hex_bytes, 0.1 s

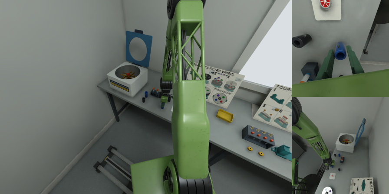R 148 754 629, 0 100 0, -20 0 -98, 36. Base. Head -12 46. Camera 794, 0 72 69, 100 0 0

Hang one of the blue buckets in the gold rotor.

800800800800800800D49800800800800800
